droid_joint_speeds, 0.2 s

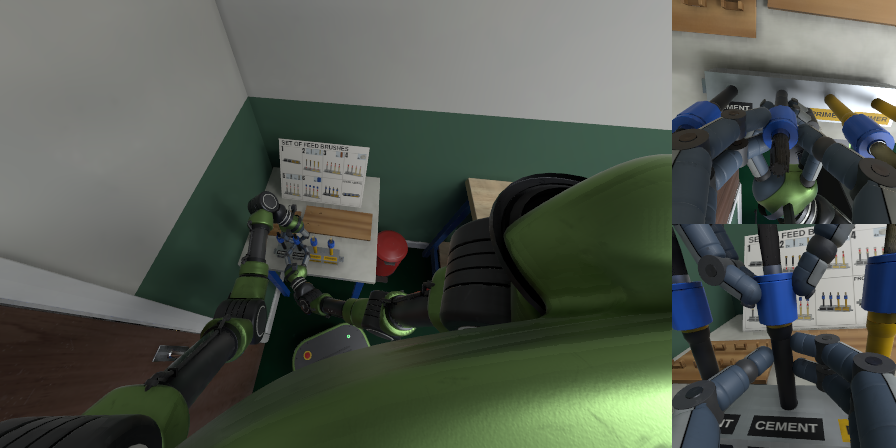R joints -46 4 45 -140 -49 -119, 520 -29 90, 92 -39 0, -39 -92 0, 13, tips 0 -17 147, 12 13 145, -12 13 145. L joints -21 22 73 41 -99 87, 527 -33 150, -1 -2 -100, -50 -87 2, 17, tips 0 17 144, 12 -19 146, -12 -17 146. Torso joints 823. Base. Head -22 60. Camera 94 -26 963, 46 -19 -87, -38 -92 0

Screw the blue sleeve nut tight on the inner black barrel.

[0.00, 0.00, 0.00, 0.00, 0.00, 0.00, 0.86, 0.000, -0.016, -0.003, 0.000, 0.016, 0.002, 0.000, 0.014, 0.002, -0.01, 0.03, -0.05, -0.02, -0.13, -0.17, 0.98, 0.000, 0.000, 0.000, 0.000, 0.000, 0.000, 0.000, 0.000, 0.000, 0.000, 0.000, 0.000, 0.00, 0.00, 0.00]
